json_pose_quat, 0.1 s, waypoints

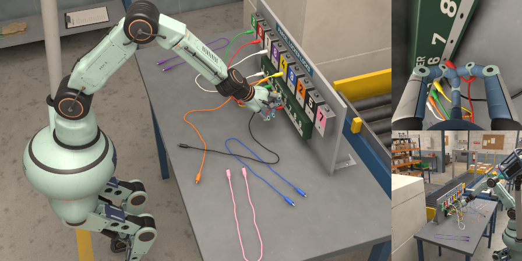R 638 -132 914, 69 5 -72, -72 11 -69, 1, tips 0 -7 130, 9 2 134, -9 3 134. Base. Camera 71 -1322 2088, 16 70 -70, 96 -28 -6
{"arm": {"position": [0.638, -0.132, 0.914], "rotation": [0.295, -0.627, 0.684, -0.231], "gripper": 0.001, "thumb": [0.000, -0.007, 0.130], "index": [0.009, 0.002, 0.134], "middle": [-0.009, 0.003, 0.134]}, "base": [0.000, 0.000, 0.000]}

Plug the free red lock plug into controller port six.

{"arm": {"position": [0.653, -0.132, 0.914], "rotation": [0.295, -0.626, 0.684, -0.231], "gripper": 0.000, "thumb": [0.000, 0.000, 0.125], "index": [-0.009, -0.006, 0.118], "middle": [0.009, -0.005, 0.119]}, "base": [0.001, 0.000, 0.000]}
